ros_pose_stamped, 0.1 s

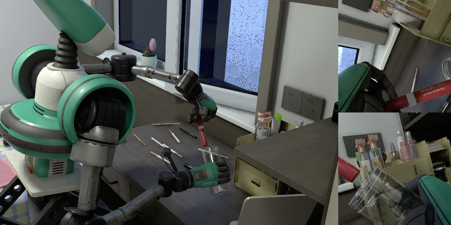R 501 -187 94, 86 33 -38, 49 -71 50, 27, tips 15 22 122, 21 68 124, 5 60 124, -12 65 121, -27 78 109. L 495 -80 233, 7 47 -88, -99 15 0, 8, tips 16 -27 107, 19 -55 108, 6 -44 65, -10 -43 57, -21 -41 52. Base. Camera -364 -1079 781, 55 75 -37, 82 -58 3
right_pose: {position: {x: 0.5007, y: -0.1873, z: 0.0943}, orientation: {x: 0.742, y: 0.376, z: 0.552, w: 0.060}}
right_gripper: {position: 0.0270}
right_thumb: {thumb_x: 0.0155, thumb_y: 0.0215, thumb_z: 0.1222}
right_index: {index_x: 0.0206, index_y: 0.0676, index_z: 0.1238}
right_middle: {middle_x: 0.0046, middle_y: 0.0596, middle_z: 0.1244}
right_ring: {ring_x: -0.0124, ring_y: 0.0650, ring_z: 0.1209}
right_little: {little_x: -0.0268, little_y: 0.0784, little_z: 0.1087}
left_pose: {position: {x: 0.4952, y: -0.0800, z: 0.2333}, orientation: {x: -0.631, y: 0.736, z: 0.159, w: 0.185}}
left_gripper: {position: 0.0078}
left_thumb: {thumb_x: 0.0163, thumb_y: -0.0266, thumb_z: 0.1066}
left_index: {index_x: 0.0192, index_y: -0.0546, index_z: 0.1084}
left_middle: {middle_x: 0.0064, middle_y: -0.0440, middle_z: 0.0649}
left_ring: {ring_x: -0.0100, ring_y: -0.0426, ring_z: 0.0571}
left_little: {little_x: -0.0214, little_y: -0.0411, little_z: 0.0520}
base: {forward: 0.0000, left: 0.0000, turn_left: 0.000}

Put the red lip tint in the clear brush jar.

right_pose: {position: {x: 0.5006, y: -0.1874, z: 0.0943}, orientation: {x: 0.742, y: 0.376, z: 0.551, w: 0.060}}
right_gripper: {position: 0.0115}
right_thumb: {thumb_x: 0.0142, thumb_y: 0.0498, thumb_z: 0.1152}
right_index: {index_x: 0.0206, index_y: 0.0506, index_z: 0.1198}
right_middle: {middle_x: 0.0043, middle_y: 0.0493, middle_z: 0.1203}
right_ring: {ring_x: -0.0114, ring_y: 0.0580, ring_z: 0.1189}
right_little: {little_x: -0.0278, little_y: 0.0764, little_z: 0.1087}
left_pose: {position: {x: 0.4950, y: -0.0920, z: 0.2169}, orientation: {x: -0.629, y: 0.737, z: 0.160, w: 0.186}}
left_gripper: {position: 0.0045}
left_thumb: {thumb_x: 0.0163, thumb_y: -0.0280, thumb_z: 0.1057}
left_index: {index_x: 0.0197, index_y: -0.0512, index_z: 0.1059}
left_middle: {middle_x: 0.0064, middle_y: -0.0440, middle_z: 0.0650}
left_ring: {ring_x: -0.0101, ring_y: -0.0435, ring_z: 0.0562}
left_little: {little_x: -0.0210, little_y: -0.0410, little_z: 0.0521}
base: {forward: -0.0001, left: -0.0001, turn_left: 0.000}
